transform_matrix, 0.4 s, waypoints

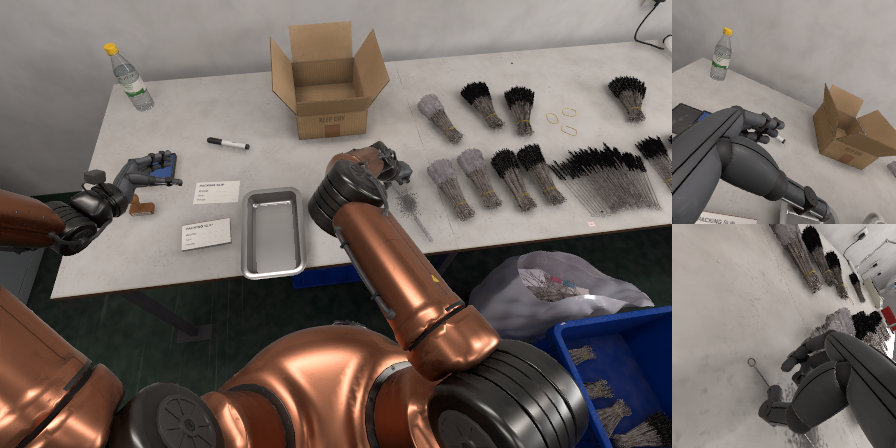R 612 -252 15, 0 -1 -100, 47 -88 1, 11, tips 14 23 90, 15 56 92, 5 37 63, -8 34 55. L 533 268 263, 33 -90 -30, -91 -38 16, 81, tips 13 10 103, 18 -89 104, 3 -89 105, -11 -90 102. Camera 47 -9 809, 50 -6 -87, -13 -99 0
right matrix: 0.882 0.471 0.001 0.612 0.471 -0.882 -0.010 -0.252 -0.004 0.009 -1.000 0.015; gripper: 0.011; thumb: 0.014 0.023 0.090; index: 0.015 0.056 0.092; middle: 0.005 0.037 0.063; ring: -0.008 0.034 0.055
left matrix: 0.263 -0.908 0.325 0.533 -0.220 -0.385 -0.896 0.268 0.940 0.164 -0.301 0.263; gripper: 0.081; thumb: 0.013 0.010 0.103; index: 0.018 -0.089 0.104; middle: 0.003 -0.089 0.105; ring: -0.011 -0.090 0.102

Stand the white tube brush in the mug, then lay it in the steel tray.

right matrix: 0.883 0.470 0.002 0.609 0.470 -0.883 -0.007 -0.254 -0.002 0.007 -1.000 -0.004; ring: -0.008 0.034 0.056
left matrix: 0.262 -0.908 0.326 0.533 -0.220 -0.385 -0.896 0.267 0.940 0.163 -0.301 0.264
